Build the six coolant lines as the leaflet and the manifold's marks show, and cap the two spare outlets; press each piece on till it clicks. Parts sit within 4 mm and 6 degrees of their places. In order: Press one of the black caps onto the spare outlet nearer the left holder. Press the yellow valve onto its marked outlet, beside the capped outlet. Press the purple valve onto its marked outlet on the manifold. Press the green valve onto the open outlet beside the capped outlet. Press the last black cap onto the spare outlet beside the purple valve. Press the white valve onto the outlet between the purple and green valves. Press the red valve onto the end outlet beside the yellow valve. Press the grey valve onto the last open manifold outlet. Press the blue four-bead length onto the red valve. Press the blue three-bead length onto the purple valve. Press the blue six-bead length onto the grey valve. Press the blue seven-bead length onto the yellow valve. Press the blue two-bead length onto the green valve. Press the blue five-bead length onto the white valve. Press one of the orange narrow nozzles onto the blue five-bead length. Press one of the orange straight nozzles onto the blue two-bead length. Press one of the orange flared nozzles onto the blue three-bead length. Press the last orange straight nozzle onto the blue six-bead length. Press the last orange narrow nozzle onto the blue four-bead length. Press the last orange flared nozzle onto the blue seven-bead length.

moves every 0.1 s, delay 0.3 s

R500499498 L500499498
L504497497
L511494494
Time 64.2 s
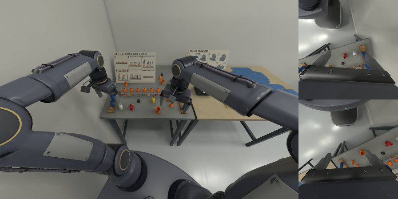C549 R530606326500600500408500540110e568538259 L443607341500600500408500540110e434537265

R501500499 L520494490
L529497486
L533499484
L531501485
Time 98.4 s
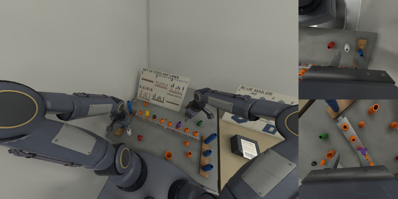C549 R570652336500600500426500432056e591553272 L459651321500600500409500541045e435536272

R531515507500472500500
R532516507501472500500
R531516507501473500500
R526516505500477499500
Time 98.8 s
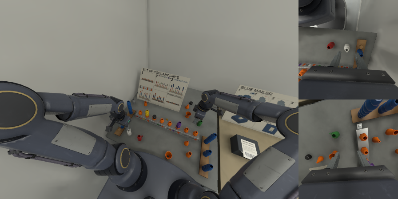C549 R584658339499600499459499409056e599560274 L459651321500600500409500540045e435536272

R520515504500482499500
R513513503501487500500
R508510501501493500500
R503506499
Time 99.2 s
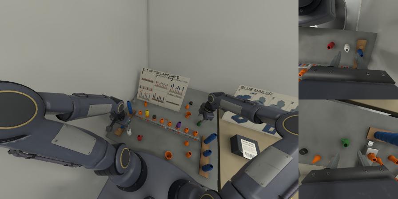C549 R596665342500600499494499400056e605567276 L459651321500600500409500541045e435536272

hold
R500499499500500500500
hold
hold
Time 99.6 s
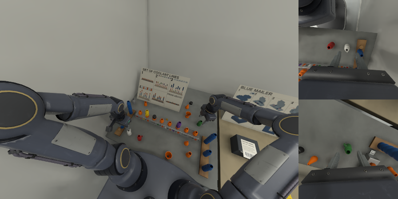C549 R599669343500600500504500400056e607570276 L459651321500600500409500541045e435536272

hold
R499512499
R499524499
R500531499
R500528500501500500460
R500521499500500500460e504514507
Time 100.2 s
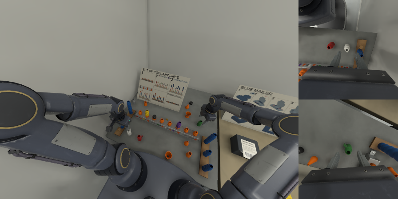C549 R599673343500600499504500400056e607572279 L459651321500600500409500541045e435536272

R499511499500500500460e503509504
R499503499e501503501
R500501499501500499460e500501501
R500499499500500499467
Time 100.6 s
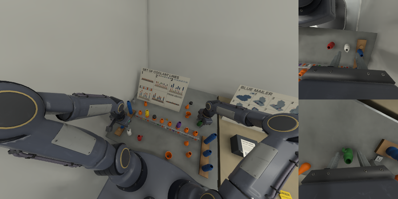C549 R599683343500600499504499400055e609578281 L459651321500600500409500541045e435536272

R500499499500500500500
hold
hold
hold
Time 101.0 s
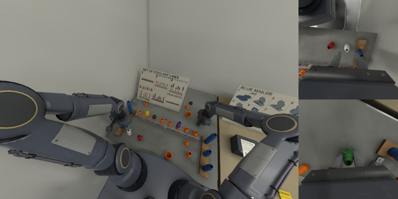C549 R599684343500600499504499400030e609578281 L459651321500600500409500540045e435536272

hold
R499488500
R499474500500501500500
R496459499500504500500
R492450499500507500500
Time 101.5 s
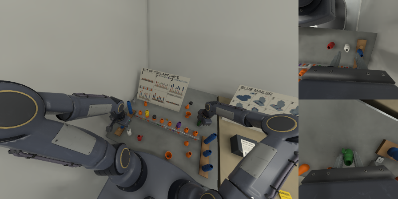C549 R599682343500600500504500400030e609577281 L459651321500600500409500541045e435536272

R488449499500511500500
R484452500500516500500
R478459500500521500500
R475467500500525500500
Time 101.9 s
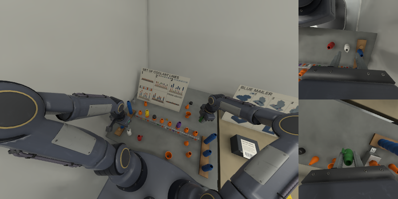C549 R596663343500600500493500400030e605566275 L459651321500600500409500540045e435536272

R472475499500528500500
R471482499500529501500
R469488500500531500500
R468492500500532500500
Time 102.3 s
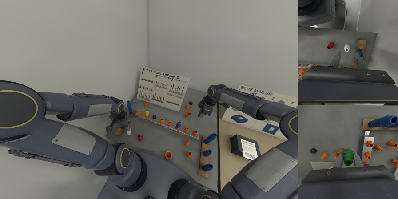C549 R586649343500600500459500409030e597557273 L459651321500600500409500540045e435536272

R468494500500532500500
R469494500500531501500
R469495499500531501500
R468495499500532500500
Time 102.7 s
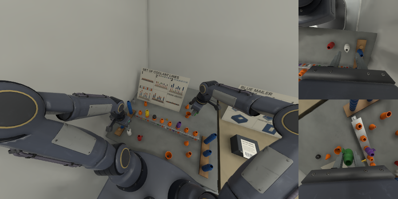C549 R572645344500600500422500437030e589553274 L459651321500600500409500540045e435536272

R468495499500532500500
R468495499500532500500
R469495499500531500500
R468495500500532500500
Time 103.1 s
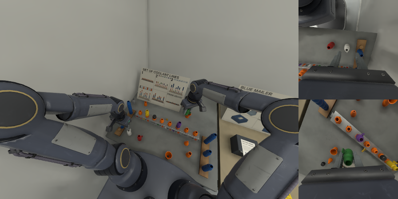C549 R559643344500600500402500479030e580550276 L459651321500600500409500541045e435536272

R468495500500532500500e480498504
R470495499500531500500
R470497499501531501500
R469501499501532500500
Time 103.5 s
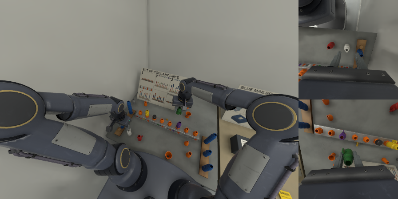C549 R545641344500600500403500526030e571549278 L459651321500600500409500540045e436536272

R469506500500531500500
R469512500500531500500
R477520499500525500500
R484525499501517500500
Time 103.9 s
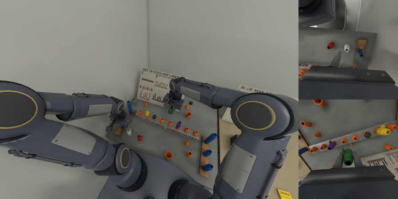C549 R532641344500600500425500566030e560548280 L459651321500600500409500540045e436536272

R491524499501510501500
R496518498
R499509498500501500500
R501502499500501500500
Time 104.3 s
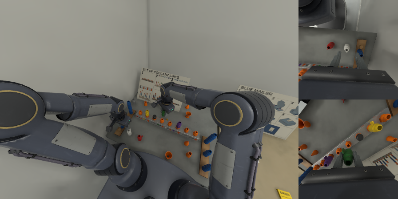C549 R524651344500600500446500584030e553551284 L459651321500600500409500541045e436536272

hold
hold
hold
hold
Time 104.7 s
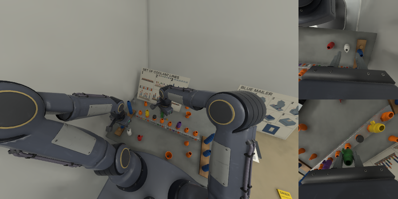C549 R524654344500600500448500585030e552552285 L459651321500600500409500541045e436536272

hold
hold
R501499498
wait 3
R501518499
R501534498
R501533498
R501519499
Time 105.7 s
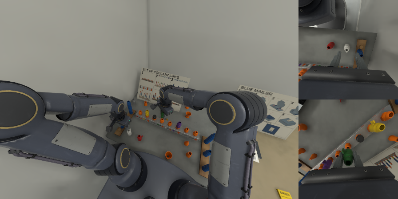C549 R524656344500600500448500585030e552553286 L459651321500600500409500541045e436536272

R501512498
R500511498
R500510499
R500513499
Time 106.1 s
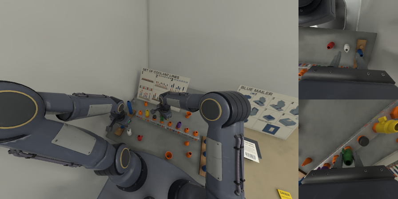C549 R524667344500600500448500585030e550558290 L459651321500600500409500541045e436536272

R500514498
hold
hold
hold
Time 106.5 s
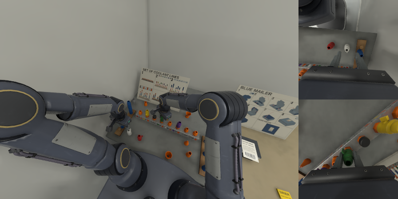C549 R524668345500600501448499585030e550558291 L459652321500600500409500540045e436536273

R500511498
R500513498
hold
hold
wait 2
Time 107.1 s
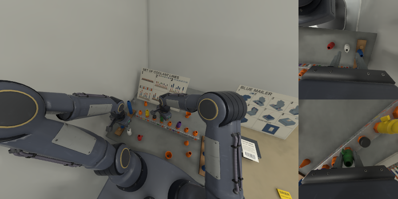C549 R524669345500600501448499585030e550559292 L459651321500600500409500540045e436536273

hold
R500506498
R500503499
R500501499
R500498499500500500500
R500497499
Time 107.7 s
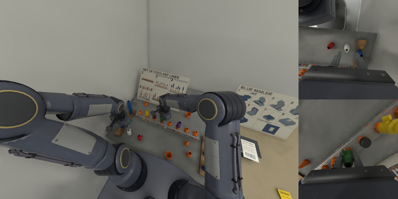C549 R524669345500600500448500585030e550559292 L459651321500600500409500541045e436536272

R500496499
hold
hold
R500498499
R500501499500500500515
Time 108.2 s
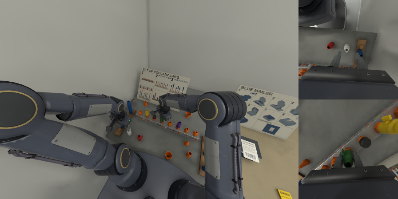C549 R524669344500600500448500585030e550559291 L459651321500600500409500541045e436536272

hold
hold
hold
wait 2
R501500498
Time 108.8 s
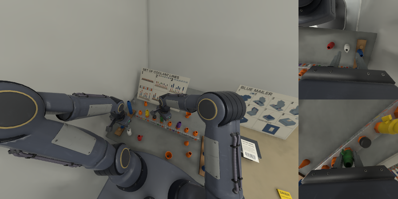C549 R524670345500600501448499585039e549559291 L459651321500600500409500540045e436536272

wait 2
R501488498
R501475498
R501460499
R506454500500498499511
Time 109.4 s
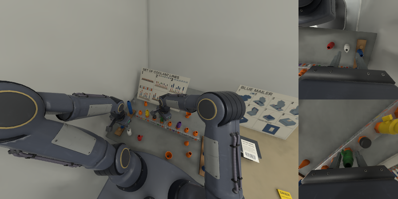C549 R524670344500600500448500585045e550558291 L459651321500600500409500541045e436536272

R523464502502494497500e516486485
R542481506504490495500e522491490
R553498509504487494500
R554506512505486493500
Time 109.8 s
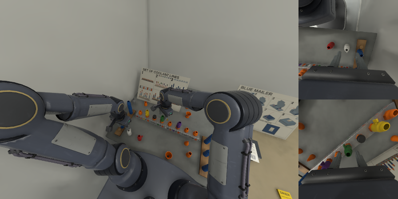C549 R526653345501600501446500584045e554551283 L459651321500600500409500541045e436536272

R552510515505487493500
R551511519506487494500
R549512522506487495500
R547511526507486495500
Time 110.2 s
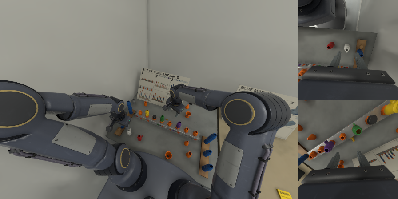C549 R547653349509599509431500572056e563551283 L459652321500600500409500540045e436536272

R545511529507486495500
R542511531507487495500
R540512535508487496500
R538512539508487496500
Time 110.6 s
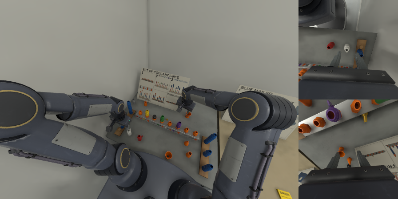C549 R568658360514597520418500557056e571556286 L459651321500600500409500540045e435536272

R535511542508486496500
R530511543508486497500
R528513545509487498500
R524516544508487498500
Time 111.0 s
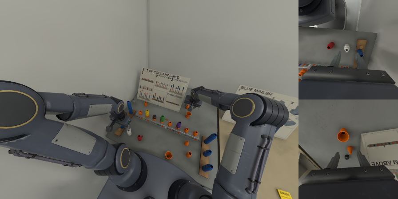C549 R585663376515594532408501540056e580566292 L459651321500600500409500541045e435536272

R518518537507489499500
R512520528506492499500
R506517516
R501513508502498500500
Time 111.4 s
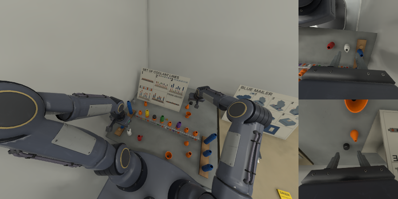C549 R596670395510589545402501521056e589584299 L459651321500600500409500541045e435536272

R500507502
hold
hold
hold
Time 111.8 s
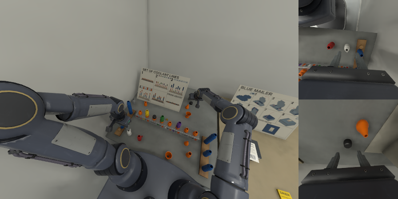C549 R599677401508587549401500515056e590592302 L459651321500600500409500541045e435536272

hold
hold
R499498500
hold
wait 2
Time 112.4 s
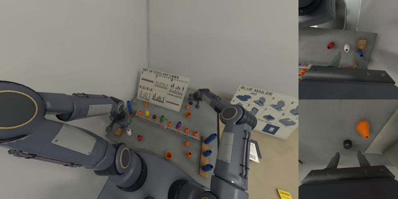C549 R599677401508587549401500515056e590592302 L459651321500600500409500541045e435536272

R500511499
R500521499500500500460
R500520499500500500460
R500511499501500500460
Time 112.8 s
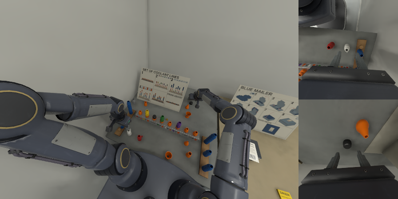C549 R599678401508587549401500515056e590593302 L459651321500600500409500541045e435536272

hold
R500500498500500500460
R500499499500500500463
hold
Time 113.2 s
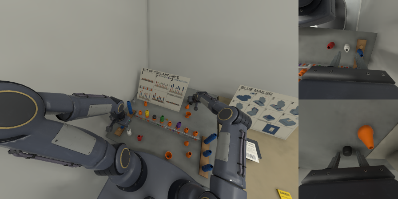C549 R599684401508587550401500515037e590596303 L459651321500600500409500541045e435536272

hold
hold
R499488497
R498474494500499500500
R493461485500496500500
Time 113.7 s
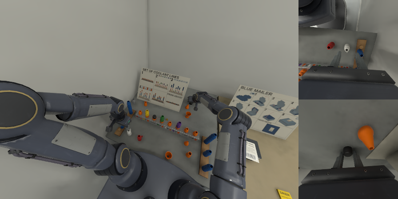C549 R599684401508587549401500515029e590596303 L459651321500600500409500541045e435536272

R488458475499492500500e512460476
R483462464500489500500
R480470456500486500500
R477479451499485500500
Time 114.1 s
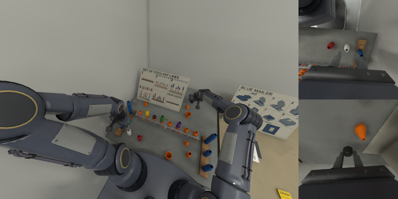C549 R596671396505587550400500509029e592583297 L459651320500600500409500541045e435536272

R475486448499484501500
R474492446499483501500
R475496447500483500500
R475497446500483500500
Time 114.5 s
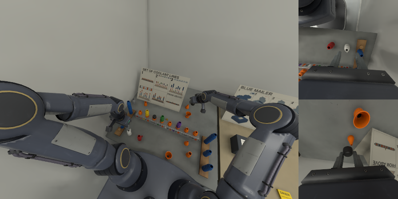C549 R586661376495587550401500488029e598566282 L459651321500600500409500541045e435536272

R475498447499484500500
R475499447499484501500
R474500447500483501500
R477500451500485500500
